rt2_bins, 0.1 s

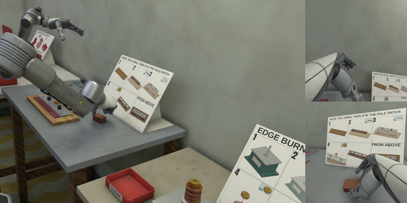R 646 -318 58, -5 61 -79, 100 8 1, 33, tips 13 17 135, 16 85 136, 6 47 80, -11 43 71. L 639 111 346, 41 -73 -56, -91 -31 -26, 104, tips 9 10 133, 25 -112 135, 7 -113 135, -11 -113 131. Camera 199 -1450 558, 51 79 -34, 86 -51 9

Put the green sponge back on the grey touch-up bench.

0 129 122 139 128 128 128 174 128 128 128 128 128 128 128 128 128 128 128 128 128 128 128 128 128 128 0 128 128 128 128 128 128 128 128 128 128 128 128
